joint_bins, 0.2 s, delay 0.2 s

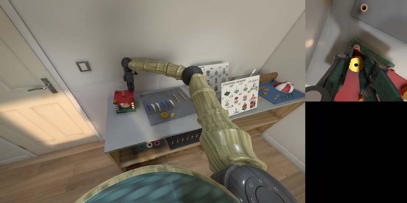R joints 93 28 86 73 94 87 -51, 912 -114 953, 0 1 -100, -99 -10 0, 23. Torso joints 636. Base. Head -21 42. Camera 128 -30 1491, 69 -26 -67, -35 -94 0

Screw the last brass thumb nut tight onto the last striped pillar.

130 128 125 128 130 126 207 0 129 128 128 128 128 128
